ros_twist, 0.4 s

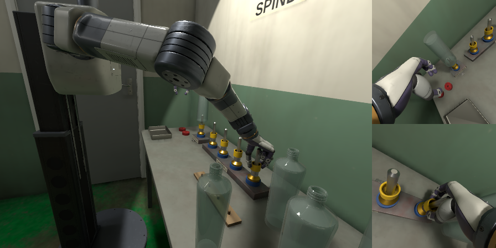R 675 -220 833, 1 -1 -100, 100 0 1, 32, tips 15 20 124, 24 68 125, 6 67 125, -10 43 56, -22 42 51. L 440 340 1033, 0 0 -100, -100 0 0, 44, tips 16 -17 124, 24 -76 125, 6 -77 125, -10 -40 66, -21 -39 59. Base. Camera 304 -748 1166, 15 94 -30, 99 -15 4

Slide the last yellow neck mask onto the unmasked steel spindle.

right_twist: {linear: {x: 0.000, y: -0.002, z: 0.063}, angular: {x: 0.00, y: 0.00, z: 0.00}}
right_gripper: {position: 0.055}
right_thumb: {thumb_x: 0.000, thumb_y: -0.031, thumb_z: 0.000}
right_index: {index_x: 0.001, index_y: 0.030, index_z: -0.001}
right_middle: {middle_x: 0.000, middle_y: 0.040, middle_z: 0.001}
right_ring: {ring_x: 0.001, ring_y: -0.006, ring_z: 0.006}
right_little: {little_x: 0.002, little_y: -0.008, little_z: 0.008}
left_twist: {linear: {x: 0.000, y: 0.000, z: 0.000}, angular: {x: 0.00, y: 0.00, z: 0.00}}
left_gripper: {position: 0.044}
left_thumb: {thumb_x: 0.000, thumb_y: 0.000, thumb_z: 0.000}
left_index: {index_x: 0.000, index_y: 0.000, index_z: 0.000}
left_middle: {middle_x: 0.000, middle_y: 0.000, middle_z: 0.000}
left_ring: {ring_x: 0.000, ring_y: 0.000, ring_z: 0.000}
left_little: {little_x: 0.000, little_y: 0.000, little_z: 0.000}
cmd_vel: {linear: {x: 0.000, y: 0.000}, angular: {z: 0.000}}
